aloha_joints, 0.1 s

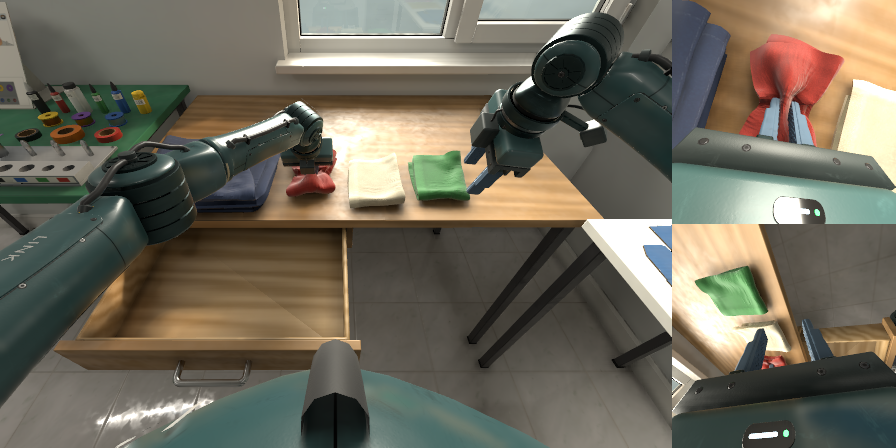R joints 71 49 -53 107 70 -99 -36, 511 -232 939, 35 6 -94, -94 10 -34, 50. L joints 79 0 -88 33 62 -57 -137, 723 64 796, 53 1 -85, 3 -100 0, 14. Torso joints 298. Base. Head 0 46. Camera 110 0 1228, 70 0 -72, 0 -100 0
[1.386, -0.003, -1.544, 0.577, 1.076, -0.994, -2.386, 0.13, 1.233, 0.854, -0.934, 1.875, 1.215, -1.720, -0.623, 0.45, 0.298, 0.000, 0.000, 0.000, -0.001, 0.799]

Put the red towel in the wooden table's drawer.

[1.415, 0.056, -1.539, 0.700, 1.066, -1.046, -2.342, 0.06, 1.232, 0.854, -0.934, 1.875, 1.214, -1.720, -0.623, 0.45, 0.299, 0.000, 0.000, 0.000, -0.001, 0.798]
